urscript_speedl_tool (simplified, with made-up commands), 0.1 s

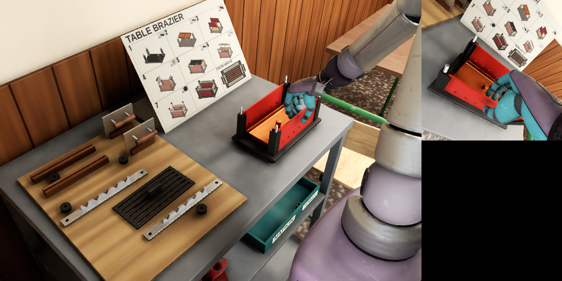R 239 646 853, 2 100 1, -72 1 70, 20, tips 15 29 125, 23 64 125, 4 64 125, -13 65 122, -28 71 109. Base. Camera 738, 0 65 76, 100 0 0

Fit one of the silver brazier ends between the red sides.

speedl(in_tool([0.000, 0.000, 0.000, 0.00, 0.00, 0.00]), a=5)
rq_move(202)
set_thumb([0.000, 0.000, 0.000])
set_index([0.000, 0.000, 0.000])
set_middle([0.000, 0.000, 0.000])
set_ring([0.000, 0.000, 0.000])
set_little([0.000, 0.000, 0.000])
set_base([0.000, 0.000, 0.00])
